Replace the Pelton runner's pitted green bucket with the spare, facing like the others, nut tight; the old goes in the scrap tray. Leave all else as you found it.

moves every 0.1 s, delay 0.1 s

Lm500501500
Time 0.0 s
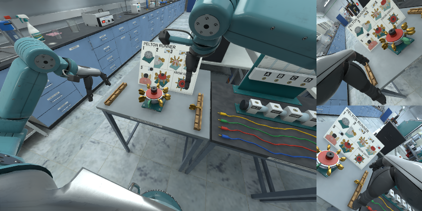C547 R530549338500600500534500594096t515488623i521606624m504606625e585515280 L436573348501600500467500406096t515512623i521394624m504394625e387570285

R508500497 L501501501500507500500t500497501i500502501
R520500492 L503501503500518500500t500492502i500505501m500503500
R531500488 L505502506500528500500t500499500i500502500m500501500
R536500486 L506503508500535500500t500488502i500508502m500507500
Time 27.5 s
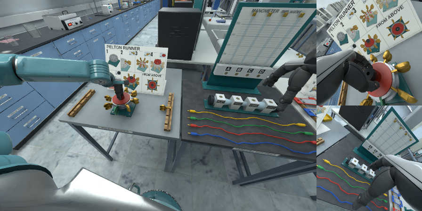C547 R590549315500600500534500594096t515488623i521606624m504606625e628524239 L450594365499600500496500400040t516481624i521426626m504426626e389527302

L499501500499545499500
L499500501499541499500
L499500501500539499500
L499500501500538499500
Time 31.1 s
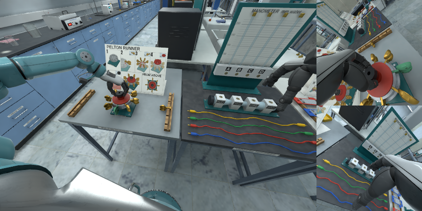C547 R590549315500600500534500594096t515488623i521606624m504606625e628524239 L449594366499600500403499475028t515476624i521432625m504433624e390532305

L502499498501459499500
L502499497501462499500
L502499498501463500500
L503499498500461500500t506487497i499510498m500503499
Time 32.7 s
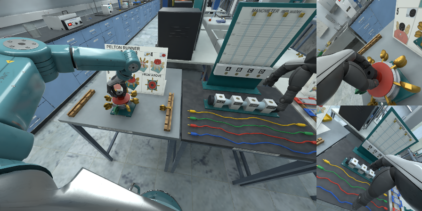C547 R590549315500600500534500594096t515488623i521606624m504606625e628524239 L449594365501600500600499505027t516475624i522433625m504434624e418528323

L501498501500453502500t501495499i499504499m500501499
L501498501500471501500t499500500i500499500m500499500e517498504
L501499500500483501500t500501500e517485501
L500498500501489500500t500502500i500499500m500499500e516478500
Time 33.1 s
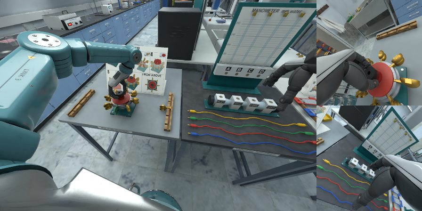C547 R590549315500600500534500594096t515488623i521606624m504606625e628524239 L450594365500600499580500560030t516477624i521431626m504433625e429526326

Lt501502500i500498500m500498500
L499499501500498500500t501504500i500496500m500495500
Lt500504500i500496499m500494500
L500500500t499502500
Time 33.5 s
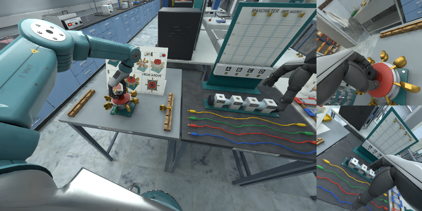C547 R590549315500600500534500594096t515488623i521606624m504606625e628524239 L449593365500600500575500566038t516481624i522427625m504428625e433521326

L501500499500506500500
L500500500500525500500
L499500500500545500500m501500500
L499500499500555500500e474490493
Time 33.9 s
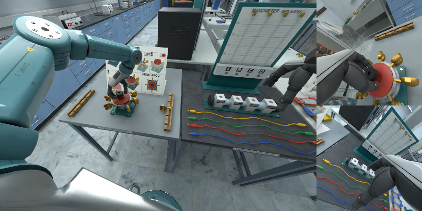C547 R590549315500600500534500594096t515488623i521606624m504606625e628524239 L449593365500600500593500537041t515481624i522425625m504426625e430517325

L500500499500557500500e466498491
L500500500500557500500e460504488
L501500500500556500500e455509485
Re500500500 L501500500500556499500e451516480
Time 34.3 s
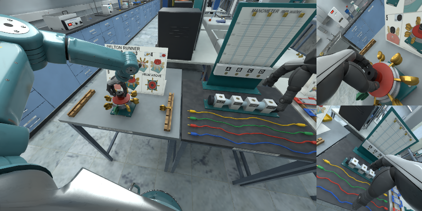C547 R590549315500600500534500594096t515488623i521606624m504606625e628524239 L449594365500600500594500466041t515481624i522425625m504426625e419517321

L500500500500556499500
L499501500500557499500
L500500500500557500500e454518465
L500500500500556500500
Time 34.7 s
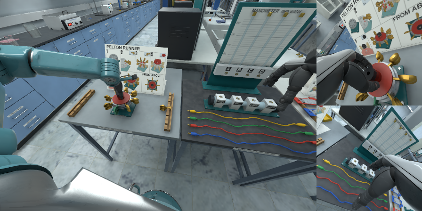C547 R590548315500600500534500594096t515488623i521606624m504606625e628524239 L450593365500600500529500404041t515481624i522425625m504426625e394524308

L499501500500555499500
L499500501500550499500
L499500501500544499500
L499500501499540499500e494500492
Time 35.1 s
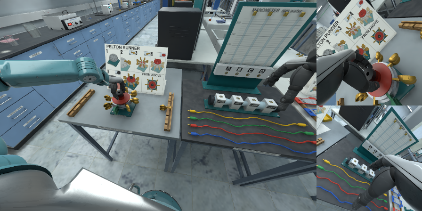C547 R590548315500600500534500594096t515488623i521606624m504606625e628524239 L450593365499600500465500406041t515481624i522425625m504426625e385529299

L499501501499539499500
L499500501500538500500
L499501501500539500500e507506508
L500500501500541500500
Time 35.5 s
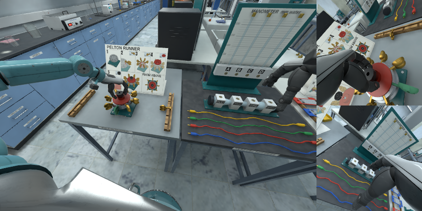C547 R590549315500600500534500594096t515488623i521606624m504606625e628524239 L449594365499600500421499439041t515481624i522425625m504426625e385530298

L500500500500543499500e515510518
L501499500500548499500
L501500500500554500500
L501499501500557500500
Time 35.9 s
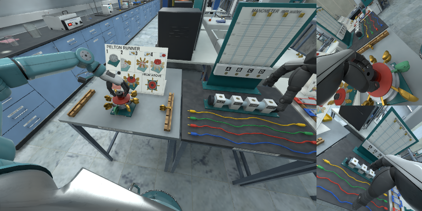C547 R590549315500600500534500594096t515488623i521606624m504606625e628524239 L449593365500600500401500510041t515481624i522425625m504426625e395534309

L501500500500557500500
L500500500500557500500e554502534
L500500500500557501500t500499500e556497528
L500499500500548502500t500495500i499505500m500504500
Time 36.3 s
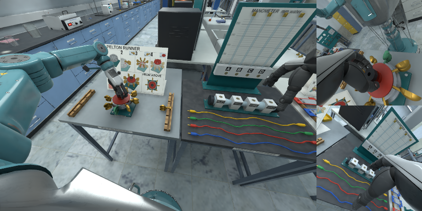C547 R590549315500600500534500594096t515488623i521606624m504606625e628524239 L449594365502600500432501573041t515481624i522425625m504426625e410535319

L500499500500534502500i499509500
L499500500500520502500t500495500i500506500m500504500
Lt499501500i500503501m500504501
Li500499501m500504501
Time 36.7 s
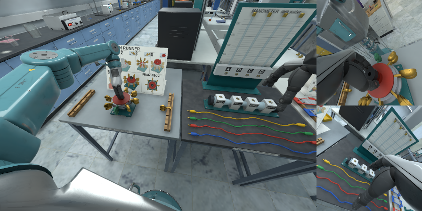C547 R590549315500600500534500594096t515488623i521606624m504606625e628524239 L450594365501600500469501595033t516478625i521431625m504430625e424535325

Lt499498500i500501500m500499500
Lt500490499i500506499m500501499
L499500500500494500500t501484497i500510497m500503498
L499500500500474500500t501482496i500511497m500505499e478497493
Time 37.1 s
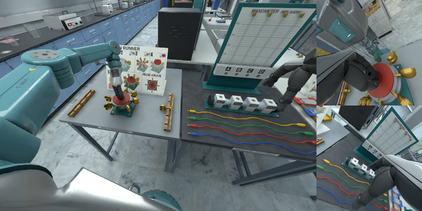C547 R590549315500600500534500594096t515488623i521606624m504606625e628524239 L450594365500600500468500595030t515477625i521432626m505432625e424535325

L500500500500455500500m500504499
L500499500500447500500t503483496i499511497
L500499499500445500500m500503499e447497471
L500499499500445500500t505484496
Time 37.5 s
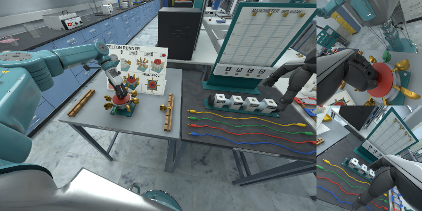C547 R590549315500600500534500594096t515488623i521606624m504606625e628524239 L449594365499600500419499559027t513475624i522433625m504434625e411534320

L500499499501445499500
L500499499501445499500e459493464
L500499498500447499500
L500499498500452499500
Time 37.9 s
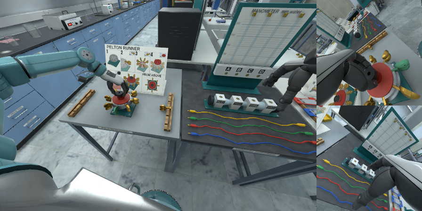C547 R590549315500600500534500594096t515488623i521606624m504606625e628524239 L449594366499600500403499475026t513475624i521433625m504434625e389532303

L501499498500457499500
L501499498501459500500
L501499498501460500500t506484496m500504499
L502499498501461500500
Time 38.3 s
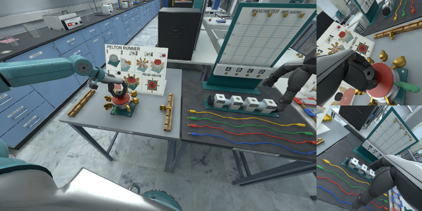C547 R590549315500600500534500594096t515488623i521606624m504606625e628524239 L449594365499600500434499425026t513475624i521433625m504434625e384532297

L502499498500459500500
L502499499501455500500
L502499499501452500500t507485497i499512497
L502499499501449500500
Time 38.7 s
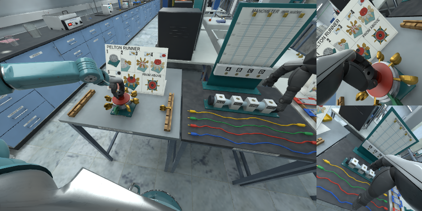C547 R590549315500600500534500594096t515488623i521606624m504606625e628524239 L449594365500600499483499402026t513474624i521432625m504433625e385532298

L502498500501446500500e532493533
L502498500501445501500
L502498500501445501500
L502498501501445501500e543499530
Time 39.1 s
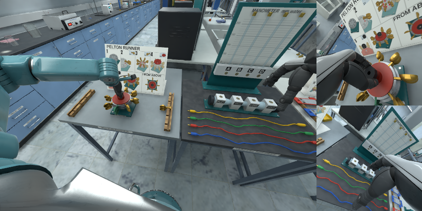C547 R590549315500600500534500594096t515488623i521606624m504606625e628524239 L449593365501600499556499417025t516474624i521433625m504435624e396529310

L502499501500445501500
L502499501500446501500e541502522
L501501500500446501500t500493498i500506499m500502500e540493518
L500500500500446501500t499496499i500503500m500501500e539483514
